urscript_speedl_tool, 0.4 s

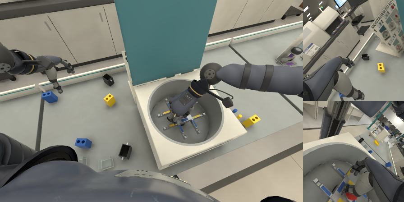R 117 510 231, 0 100 -1, -85 0 -53, 36, tips 22 17 125, 24 69 125, 5 68 125, -10 42 58, -22 41 53. L -343 391 341, -1 100 0, -6 0 -100, 86, tips 15 4 125, 24 -97 125, 6 -97 126, -10 -40 66, -22 -39 60. Base. Camera 669, 0 85 53, 100 0 0

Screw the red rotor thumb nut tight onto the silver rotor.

speedl(in_tool([-0.081, -0.010, 0.000, 0.00, 0.00, 0.00]), a=5) # right
rq_move(190) # right
set_thumb([-0.012, 0.010, -0.002]) # right
set_index([0.000, 0.000, 0.000]) # right
set_middle([0.000, 0.000, 0.000]) # right
set_ring([0.000, 0.000, 0.000]) # right
set_little([0.000, 0.000, 0.000]) # right
speedl(in_tool([0.000, 0.000, 0.000, 0.00, 0.00, 0.00]), a=5) # left
rq_move(27) # left
set_thumb([0.000, 0.000, 0.000]) # left
set_index([0.000, 0.000, 0.000]) # left
set_middle([0.000, 0.000, 0.000]) # left
set_ring([0.000, 0.000, 0.000]) # left
set_little([0.000, 0.000, 0.000]) # left
set_base([0.000, 0.000, 0.002])
